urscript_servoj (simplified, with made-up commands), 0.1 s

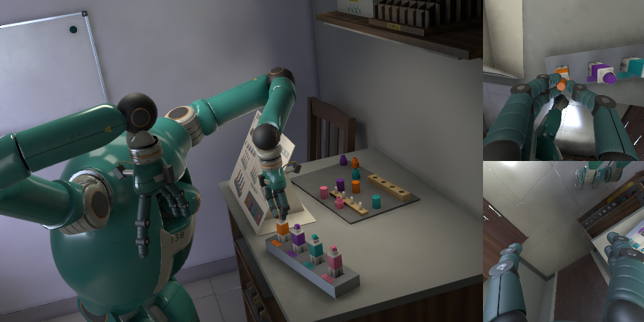R joints 30 125 19 119 135 -96 -47, 307 -315 346, 0 0 -100, 0 100 0, 126, tips 0 -75 146, 12 74 147, -12 74 147. L joints 108 69 -86 133 -87 80 39, 361 166 122, 4 6 -100, 68 -74 -2, 5, tips 0 11 146, 12 -11 147, -12 -11 146. Torso joints 442. Base. Camera 861 -1082 832, -40 84 -37, 92 37 -14
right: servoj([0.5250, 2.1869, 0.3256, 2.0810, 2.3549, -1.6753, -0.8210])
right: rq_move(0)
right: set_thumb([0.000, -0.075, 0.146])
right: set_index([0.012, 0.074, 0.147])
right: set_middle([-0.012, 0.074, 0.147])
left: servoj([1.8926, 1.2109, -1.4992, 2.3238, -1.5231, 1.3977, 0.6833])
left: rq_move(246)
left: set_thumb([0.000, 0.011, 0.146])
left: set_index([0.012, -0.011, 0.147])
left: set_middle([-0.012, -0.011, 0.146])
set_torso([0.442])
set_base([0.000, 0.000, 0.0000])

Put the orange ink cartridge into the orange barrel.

right: servoj([0.5225, 2.1896, 0.3265, 2.0798, 2.3558, -1.6739, -0.8225])
left: servoj([1.8885, 1.2111, -1.5021, 2.3246, -1.5286, 1.3949, 0.6845])
left: rq_move(250)
left: set_thumb([0.000, 0.012, 0.146])
left: set_index([0.012, -0.011, 0.146])
left: set_middle([-0.012, -0.012, 0.147])
set_base([0.000, 0.000, 0.0001])
